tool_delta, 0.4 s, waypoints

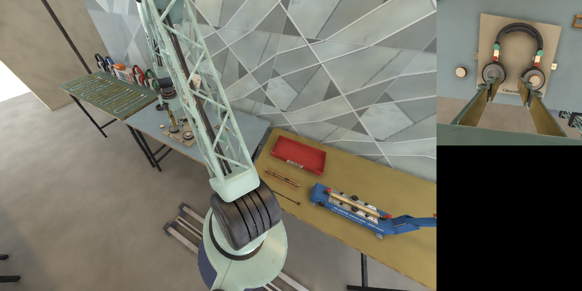R -297 703 810, 1 100 -1, 85 -1 -52, 53. Base. Camera 792, 0 75 66, 100 0 0

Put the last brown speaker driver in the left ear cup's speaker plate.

R491330520501500500500 B500500500
